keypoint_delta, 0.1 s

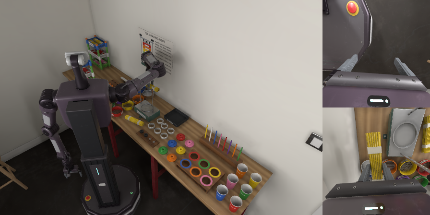R -98 1124 1581, 0 100 0, -65 0 -76, 35. L -762 1708 1049, 0 100 0, -99 0 -13, 110. Base. Camera 2101, 0 66 75, 100 0 0

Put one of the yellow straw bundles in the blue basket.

R453473512493500500505500502 L500500500 B500500500
